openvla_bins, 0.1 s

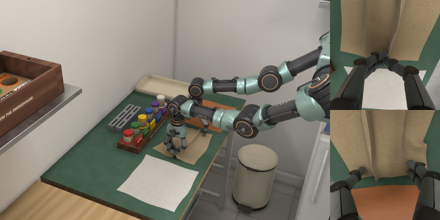R 137 96 1879, -2 84 54, -88 -27 39, 95, tips 0 -54 145, 12 56 146, -12 59 146. L 47 178 1717, -3 84 54, 90 26 -36, 0, tips 0 3 142, 12 -3 147, -12 -9 143. Base. Camera 1106, 2 -84 -54

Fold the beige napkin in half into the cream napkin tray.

128 128 128 128 128 128 123 128 134 127 128 123 128 128 123 128 128 128 128 128 128 128 0 128 128 128 128 128 128 128 128 128 128 128 128
